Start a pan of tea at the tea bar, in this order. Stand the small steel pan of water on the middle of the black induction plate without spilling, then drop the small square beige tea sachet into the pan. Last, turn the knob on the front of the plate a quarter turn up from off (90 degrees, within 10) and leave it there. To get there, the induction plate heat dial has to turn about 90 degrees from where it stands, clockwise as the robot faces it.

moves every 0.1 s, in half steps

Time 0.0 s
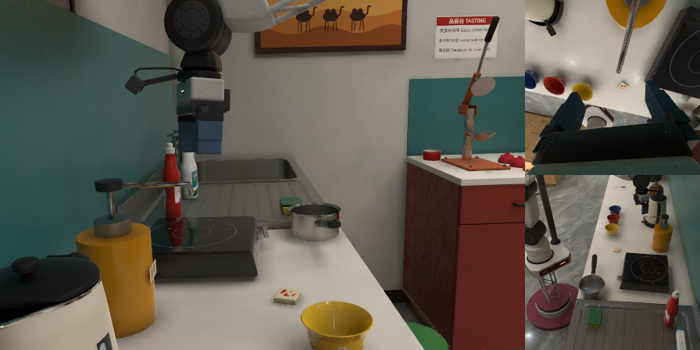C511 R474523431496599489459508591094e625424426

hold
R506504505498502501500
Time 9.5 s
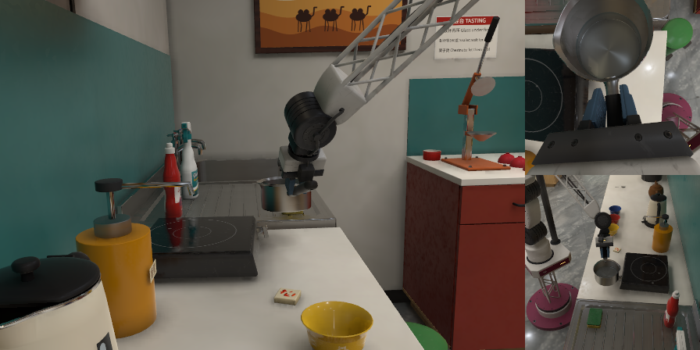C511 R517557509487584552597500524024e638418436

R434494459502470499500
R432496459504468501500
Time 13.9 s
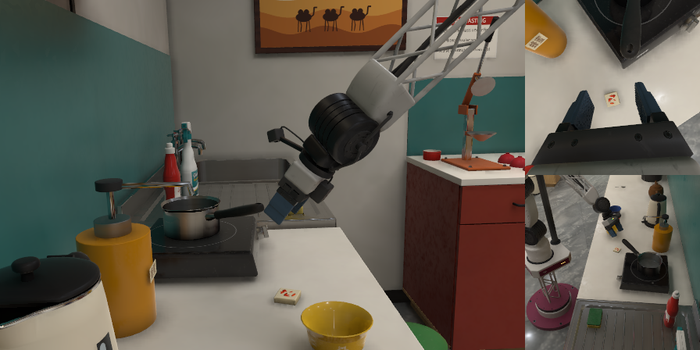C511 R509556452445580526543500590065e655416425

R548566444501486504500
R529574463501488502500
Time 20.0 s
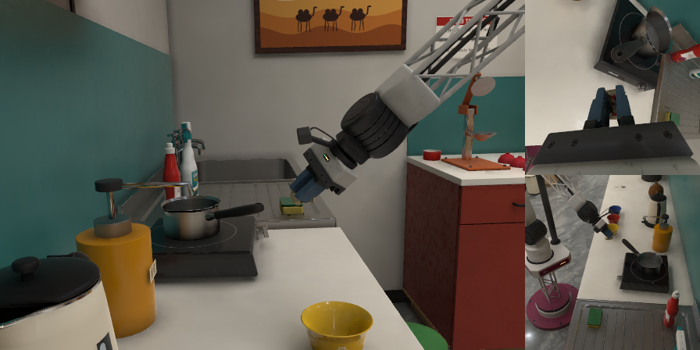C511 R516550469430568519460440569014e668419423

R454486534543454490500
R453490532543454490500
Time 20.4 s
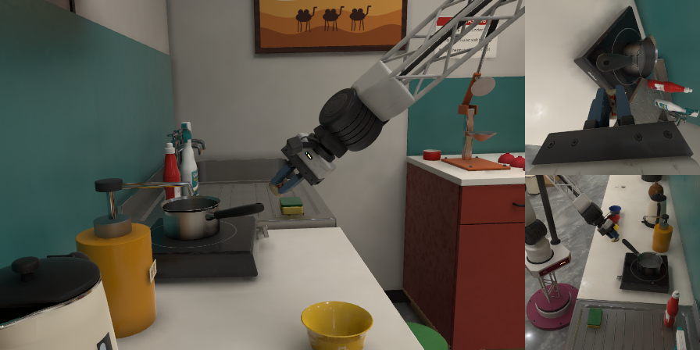C511 R506548476429568517437428529014e661421426

R449496525543452490500
R451498525543452490500
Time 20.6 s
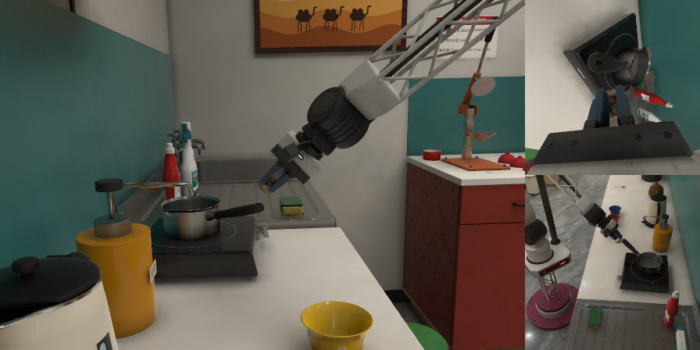C511 R502547479429569515432427512014e657424428

R451498527543452490500
R450496527543452490500
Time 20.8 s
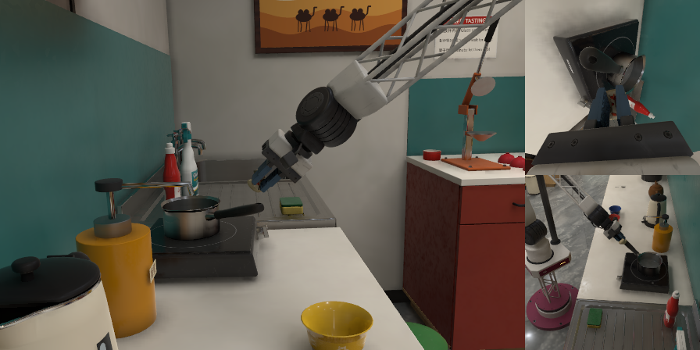C511 R497547481429569514429430488014e653426429

R449496525541452492500
R449498525541452492500
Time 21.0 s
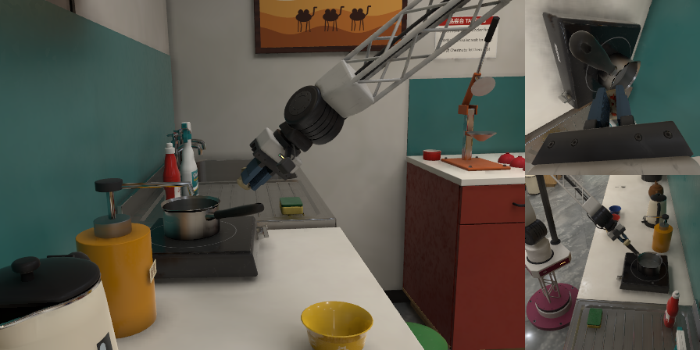C511 R491547484430570512431437465014e649429431

R448498528543454492500e454516520
R444498531543454492500
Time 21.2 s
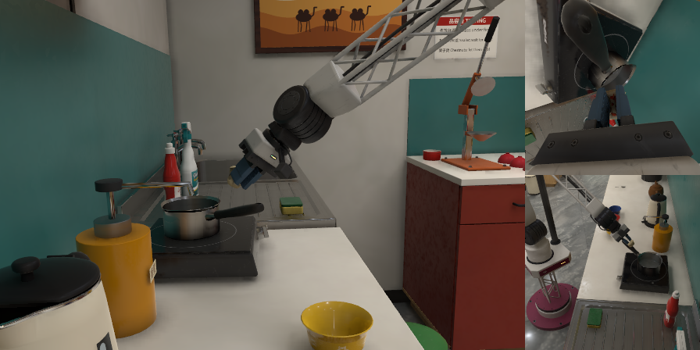C511 R484547488430571510439449439014e644430433

R442498531541452492500
R441496532541452492500
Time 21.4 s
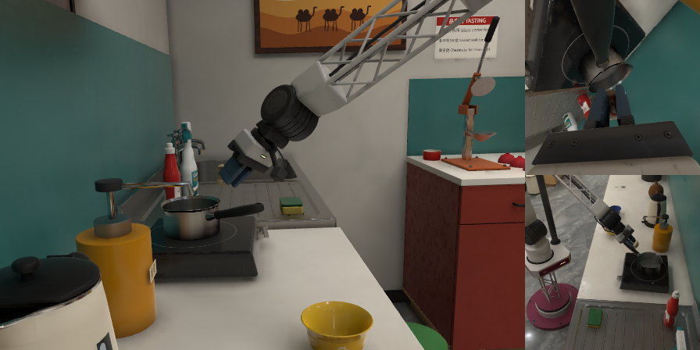C511 R478546491431571509450461422014e639433435

R435500534543452492500
R431506537541452492500
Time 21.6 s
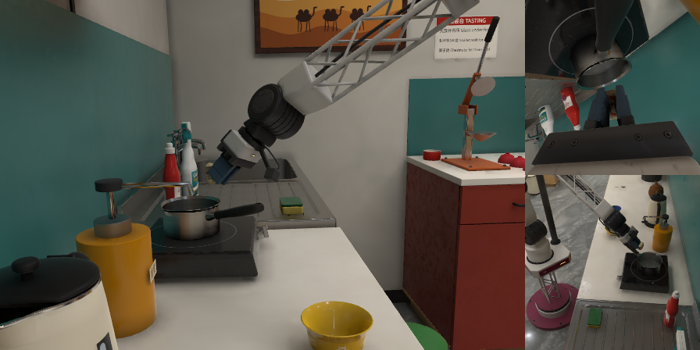C511 R471546495432572508464476410014e633435438

R433524536536456489500
R442544531532462489500
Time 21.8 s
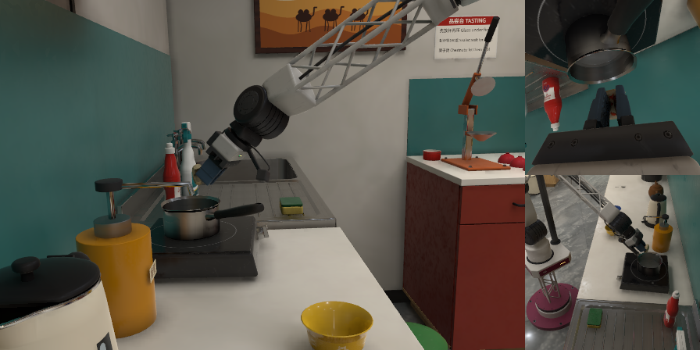C511 R464548499433574507479490403014e626439441

R459560522521476492500
R477564513508490498500
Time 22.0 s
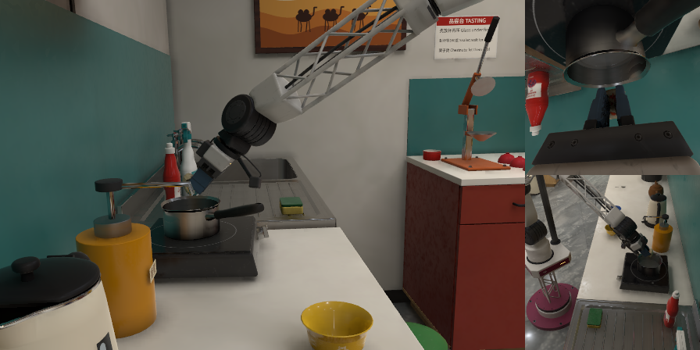C511 R460553501435576506488498401014e619442444

R491554505
R496536501
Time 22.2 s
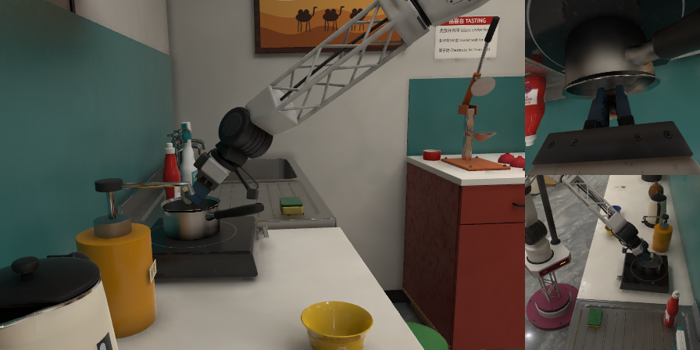C511 R458561502435576506491500400014e616445446

R500518500
R500508500500500500500
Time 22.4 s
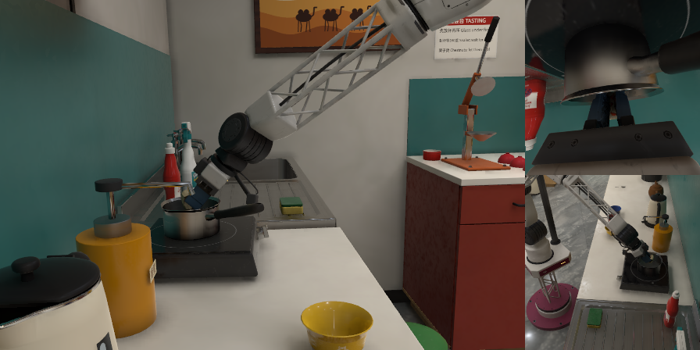C511 R458563502435576506490500400014e615446446

hold
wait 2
R500500500500500500538
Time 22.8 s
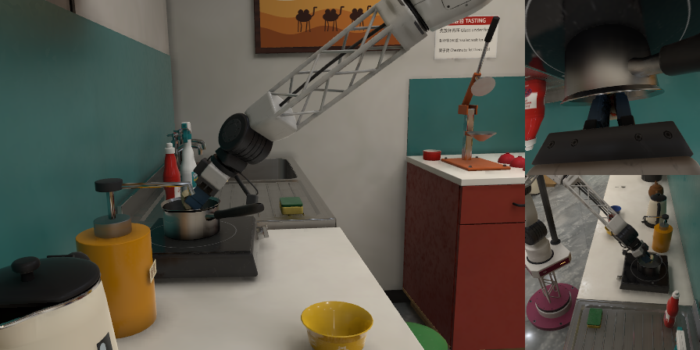C511 R458563502435576506490500400014e615446446

hold
hold
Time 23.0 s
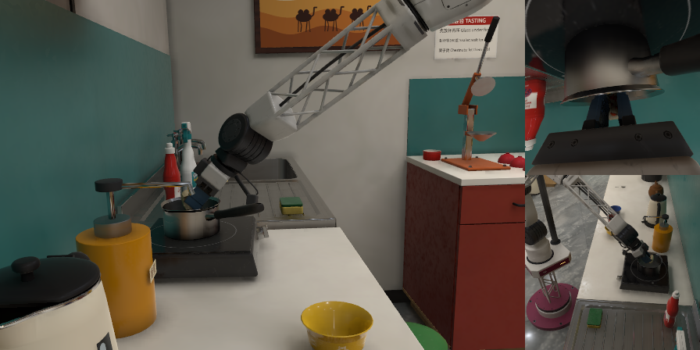C511 R458563502435576506490500400016e615446446

hold
hold
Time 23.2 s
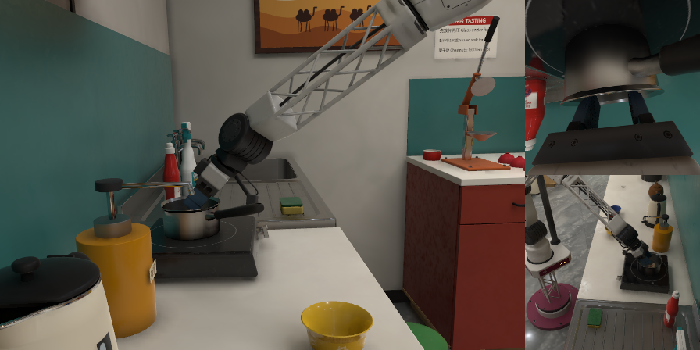C511 R458563502435576506490500400045e615446446

hold
hold
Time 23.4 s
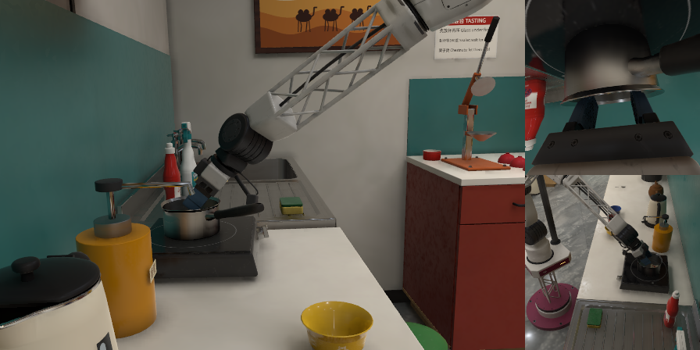C511 R458563502435576506490500400052e615446446

hold
hold
hold
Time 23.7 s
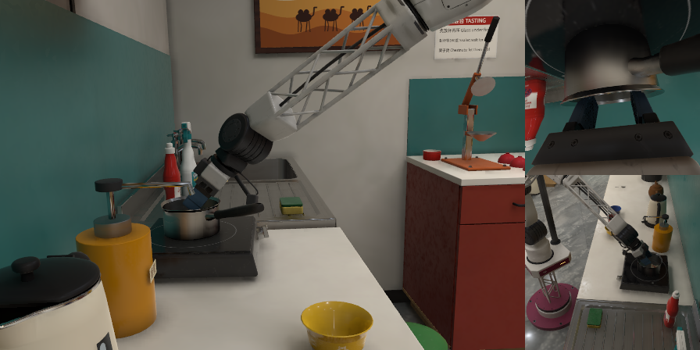C511 R458563502435576506490500400052e615446446

R504490499
R506474498
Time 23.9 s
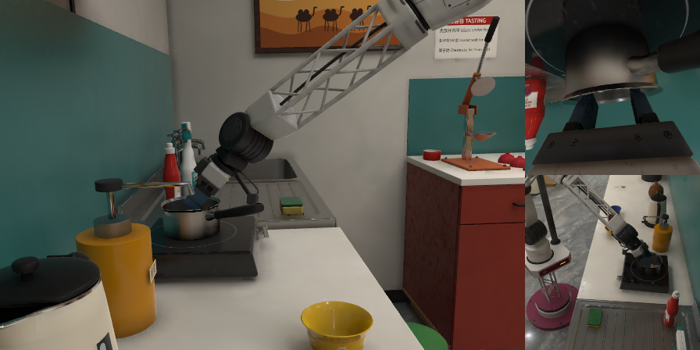C511 R459561502435576506490500400052e615445446

R510452499
R521440502502500499500
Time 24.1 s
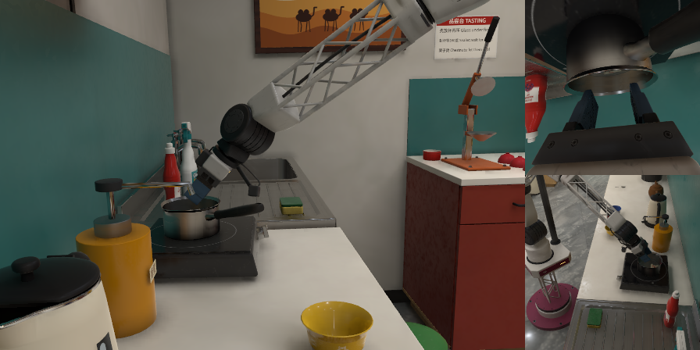C511 R460556502435576506490500400052e617444445

R548452509509498495500
R573474514518496491500
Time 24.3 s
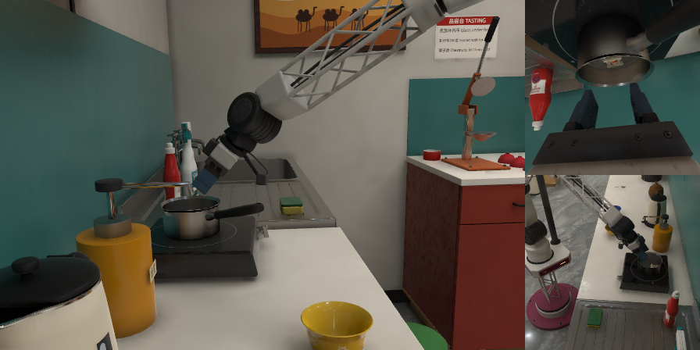C511 R466552503437577509492504400052e623440443

R582506518528496488500
R581520520533496486500e535464486
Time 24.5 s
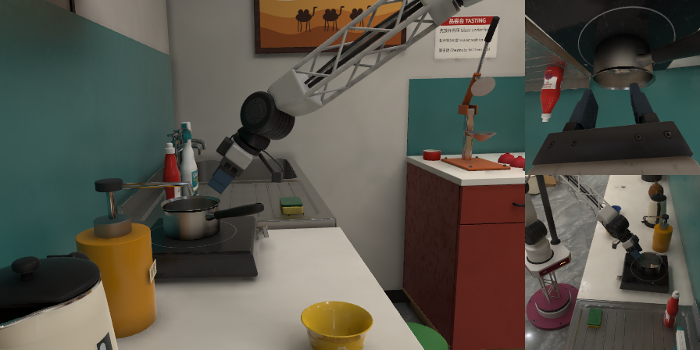C511 R475552505440578516493516401052e628437441

R575530520533494484500
R566526518531494485500
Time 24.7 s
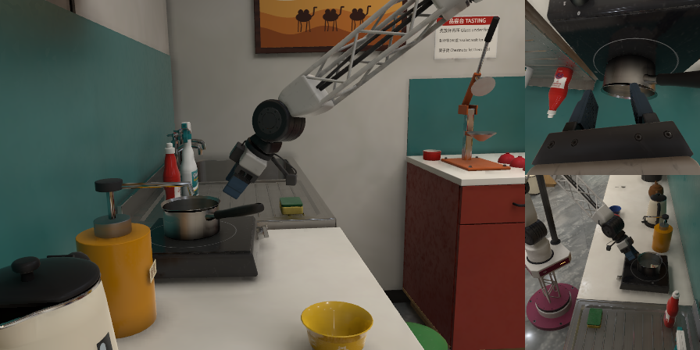C511 R482555507444579524497527404052e631434440

R561522518532496487500e537512483
R561522518532496487500e544526479
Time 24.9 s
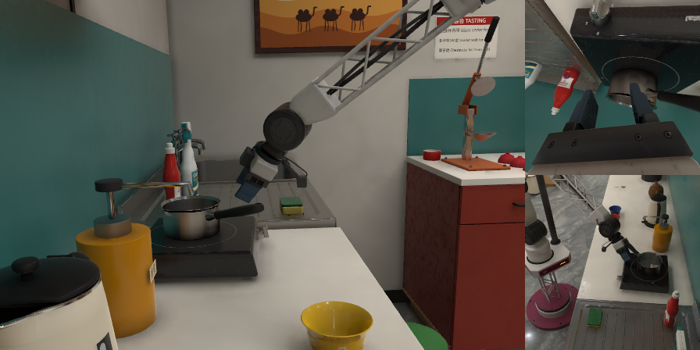C511 R489557509447578532500538408052e635434439

R563524517531496485500
R566524518533496484500
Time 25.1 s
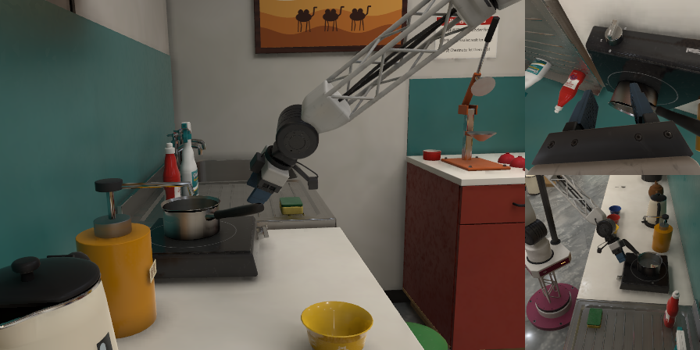C511 R495560510451577540504548412052e640437436

R568528518535494484500
R568538520533494486500e539530483
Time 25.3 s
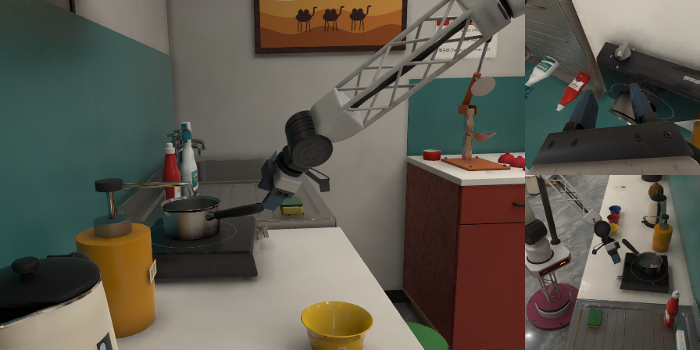C511 R503563512454574548509558419052e645441434

R564550519532496487500e522522491
R539562514524498489500e500532500
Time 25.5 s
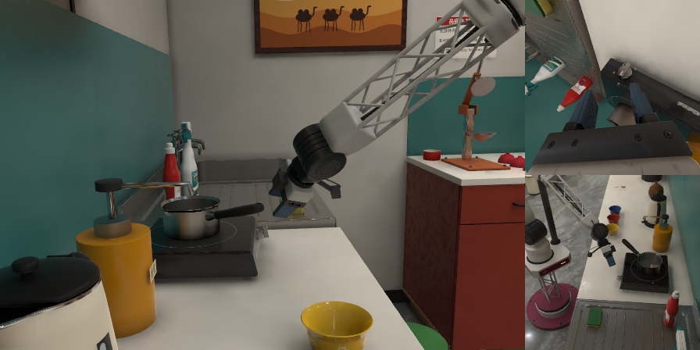C511 R509569514456571556513566426052e647443433

R509566508515498494500
R493554504
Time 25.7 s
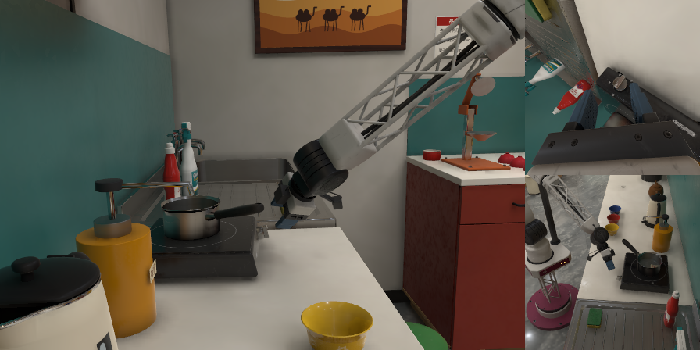C511 R509576515457569558515569429052e646448434

R490536501
R494514500
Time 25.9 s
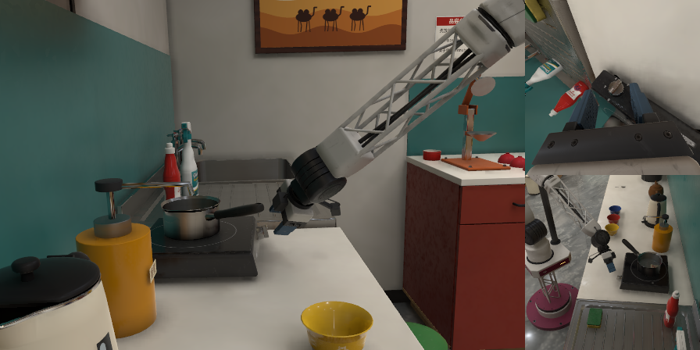C511 R508579515457569558515569429052e644451434

hold
R500498500
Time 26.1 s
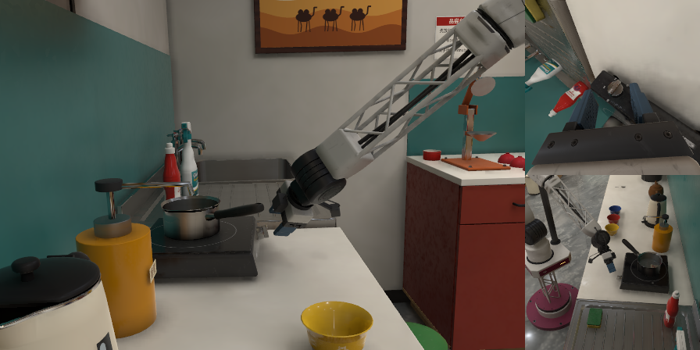C511 R508579515457569558515569429052e644451434

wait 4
R493508504500500500494
R486516510
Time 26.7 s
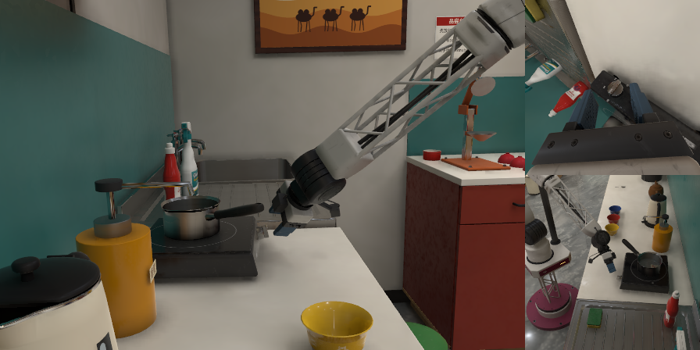C511 R507579515457569558515569429052e643451435

R476528519
R471536523
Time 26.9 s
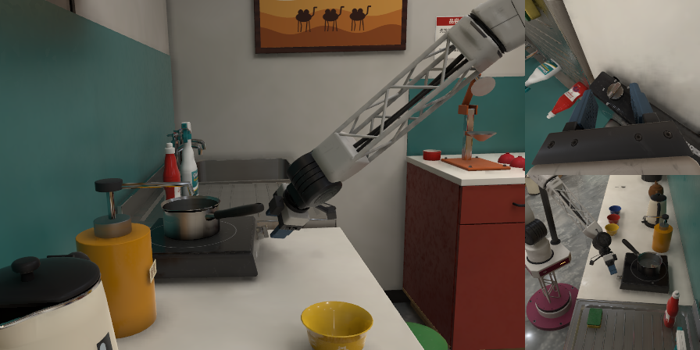C511 R505582517457569558514569429047e640453436

R475534520
R480520516
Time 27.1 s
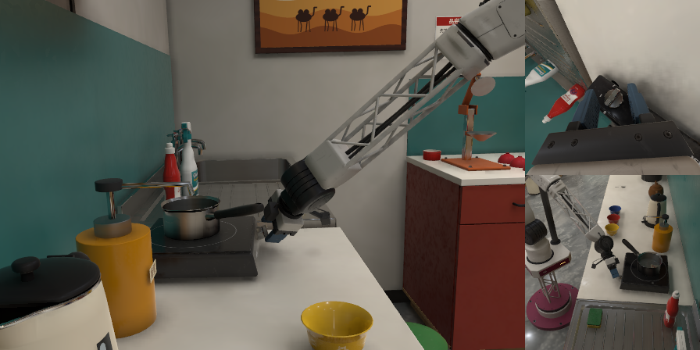C511 R502586520457569558515569429046e636456438

R487514512
R492510507
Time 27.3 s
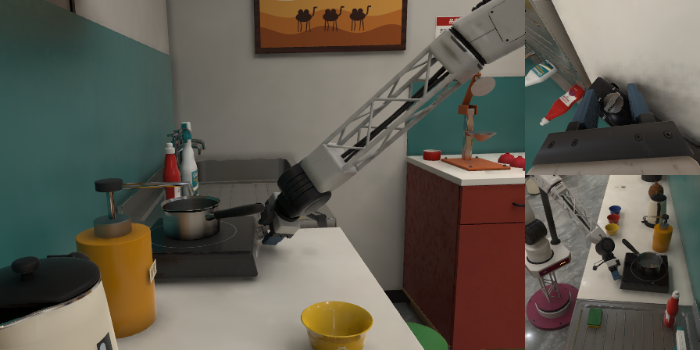C511 R501587521457569558515569429046e634457439

hold
hold
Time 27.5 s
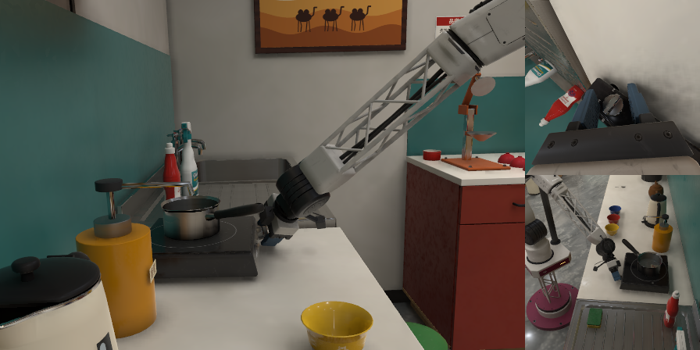C511 R500588521457569558514569429046e633457440

hold
R500500500500500500460
R500500500500500500460
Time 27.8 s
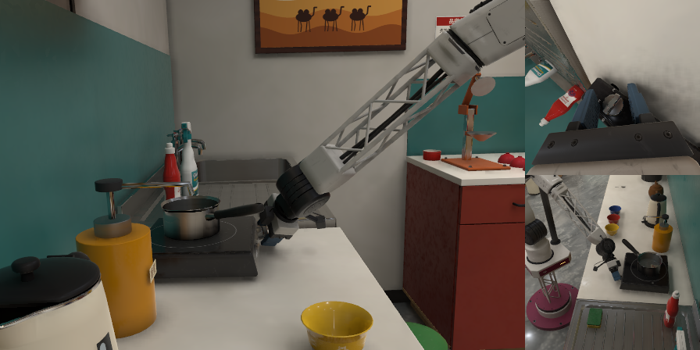C511 R500588521457569558514569429046e633457440

R500500500500500500460
R500500500500500500460
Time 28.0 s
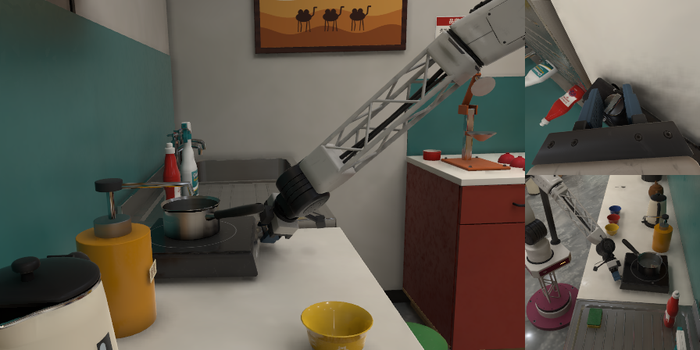C511 R500588521457569558514569429033e633457440

R502502499499500498467
hold
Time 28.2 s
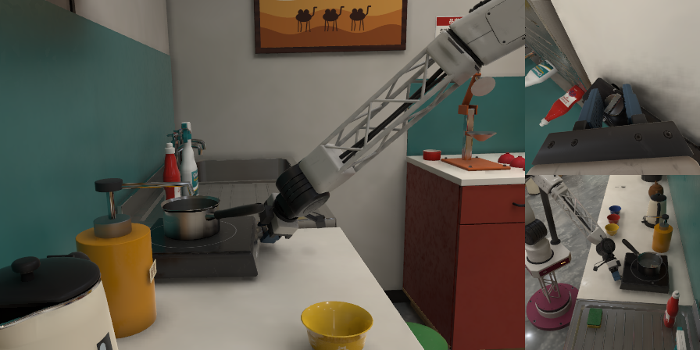C511 R500588521458569558515569429033e633457440

R499502498496500499500
R501502498489502499500
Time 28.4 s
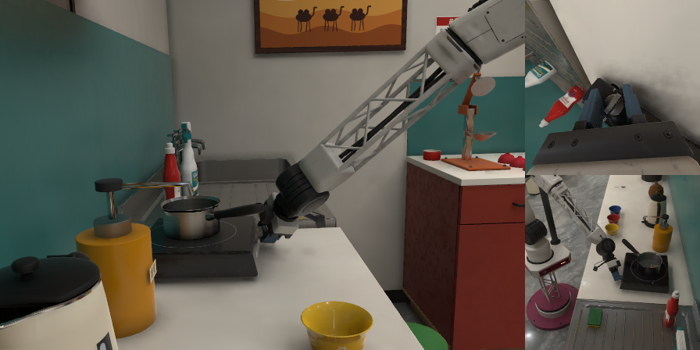C511 R500588521458571557514567427033e633457440

R501504498481504499500
R501504498473506500500e473458520
